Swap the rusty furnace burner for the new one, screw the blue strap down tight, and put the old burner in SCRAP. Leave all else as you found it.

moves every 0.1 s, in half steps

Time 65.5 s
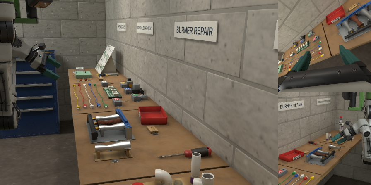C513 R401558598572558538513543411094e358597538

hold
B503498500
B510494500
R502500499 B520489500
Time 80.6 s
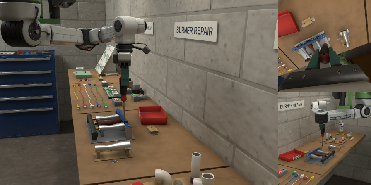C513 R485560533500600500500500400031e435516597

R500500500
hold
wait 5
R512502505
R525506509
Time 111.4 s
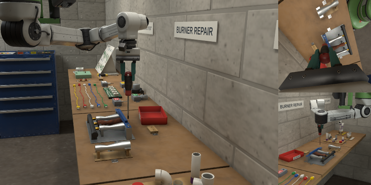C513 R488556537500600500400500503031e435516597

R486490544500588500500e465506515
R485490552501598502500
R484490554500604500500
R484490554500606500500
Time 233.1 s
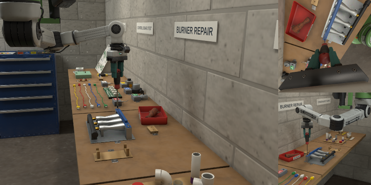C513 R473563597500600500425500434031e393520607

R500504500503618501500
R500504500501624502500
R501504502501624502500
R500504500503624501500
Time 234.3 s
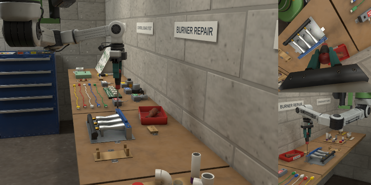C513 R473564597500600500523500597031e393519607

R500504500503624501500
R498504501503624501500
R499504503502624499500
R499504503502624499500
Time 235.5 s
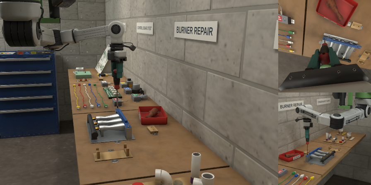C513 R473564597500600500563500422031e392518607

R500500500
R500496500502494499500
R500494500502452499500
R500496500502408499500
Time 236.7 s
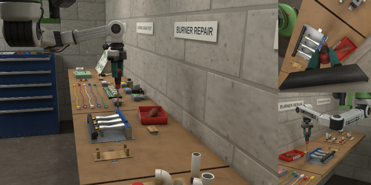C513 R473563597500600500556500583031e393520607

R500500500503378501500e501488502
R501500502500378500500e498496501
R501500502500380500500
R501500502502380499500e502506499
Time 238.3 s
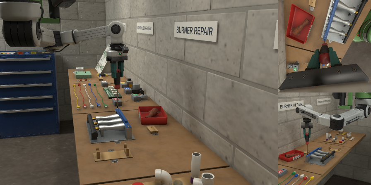C513 R473564597500600500419500441031e392519607

R501504502501616502500
R501504502501622502500
R500504500503624501500
R500504500503624501500
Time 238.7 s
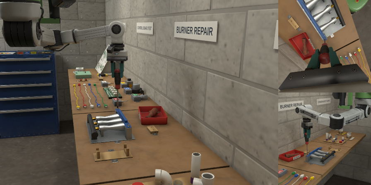C513 R473564597500600500401500513031e393518607

R500504500503624501500
R500504500503624501500
R500504500503624501500
R498504501503624501500
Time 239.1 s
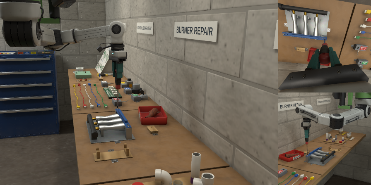C513 R473564597500600500448500585031e393518607

R498504501503624501500e497510499
R498504501503624501500
R500504500503624501500
R498504501502624499500
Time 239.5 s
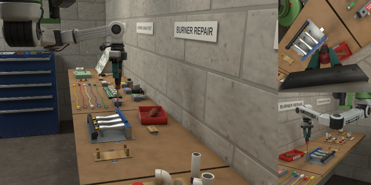C513 R473564596500600500534500594031e393518607

R498504501502624499500
R498504501502624499500
R499504503503624501500e502506499
R499504503502622499500
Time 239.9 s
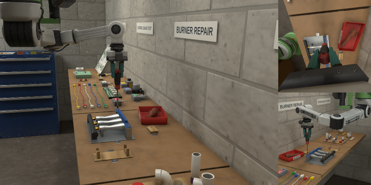C513 R473564597500600500594500533031e392518607

R499504503502622499500
R498504501502624499500
R501504502502624499500
R501504502502618499500
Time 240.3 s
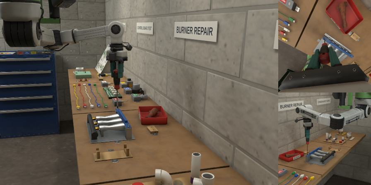C513 R473564597500600500579500439031e392518607

R501504502502580499500
R500504500502534499500
hold
hold
R501500502
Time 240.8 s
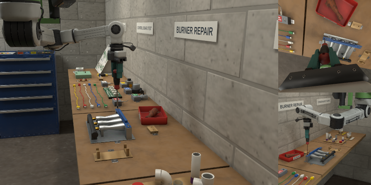C513 R473564597500600500562500422031e392518607

R501496502502492499500e504512498
R500494500502452499500e505518497
R500496500502408499500
R500498500502384499500e499514498
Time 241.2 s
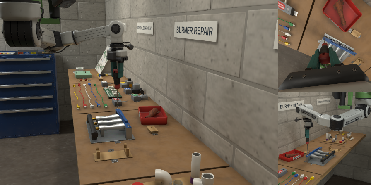C513 R473563597500600501585500447031e393521607

R500500500500380500500e502504499
R500500500500380500500e498496501
R502500499502382499500e498498501
R502500499502382499500e499482503
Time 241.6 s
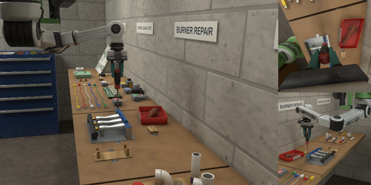C513 R473563597500600500595500531031e393521607

R502500499502380499500e499482503
R500500500502380499500
R501500502500380500500e502508499
R501500502500378500500e504498500
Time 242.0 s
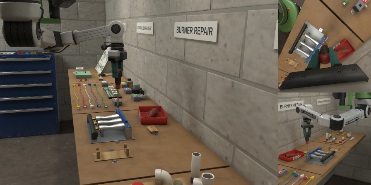C513 R473563597500600500547499588031e393520607

R501500502500378500500e501486502
R500500500503378501500e501488502
R498500501502378499500
R498500501502380499500e504510498
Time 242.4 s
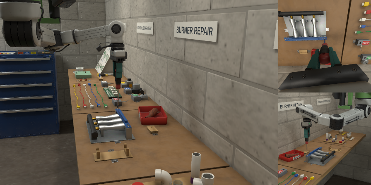C513 R474563597500600500451500587031e393519607

R499500503500380500500
R499498503501378502500e503494501
R499498503501378502500e497478504
R498498501502378499500e496486502
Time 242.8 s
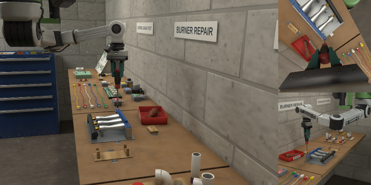C513 R473563597499600500401499517031e393519607

R500500500502378499500e496504500
R500500500502378499500
R500500500500384500500e497512499
R498504501501424497500e497502499
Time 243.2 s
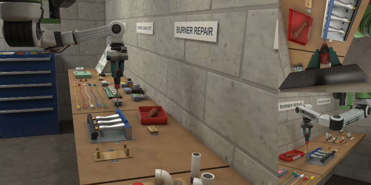C513 R473563597500600500424500435031e393520607

R498508501502476499500e494492501
R500508500502538499500e498490501
R500504500503590501500e501486502
R501504502503616501500
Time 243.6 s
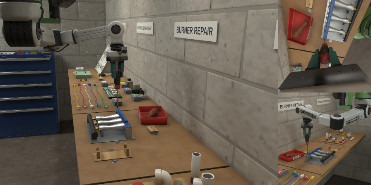C513 R473564597500600500419500441031e392518607

R501504502501622502500
R501504502501624502500
R500504500503624501500e502508499
R499504498503624501500
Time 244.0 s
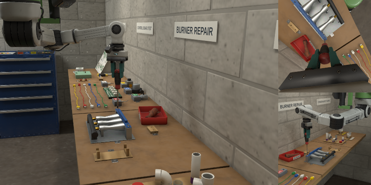C513 R473564597500600500403500524031e393518607

R500504500503624501500
R500504500503624501500
R500504500503624501500
R500504500503624501500
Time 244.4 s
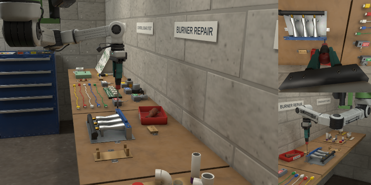C513 R473564597500600500458500591031e393518607

R498504501502624499500
R498504501502624499500
R498504501502624499500
R500504500503624501500e502508499
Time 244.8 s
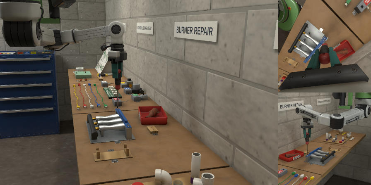C513 R473564597500600499553501585031e392518607

R500504500503624501500
R498504501502624499500
R498504501502624499500
R499504503502624499500
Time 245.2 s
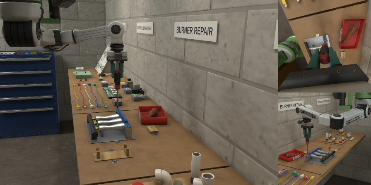C513 R473564597500600500599500512031e392518607

R499504503502624499500
R499504503502622499500e497506499
R501504502502618499500
R501504502502580499500
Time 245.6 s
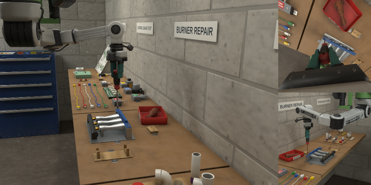C513 R473564597500600500580500439031e392518607

R500504500502534499500
hold
hold
R501500502
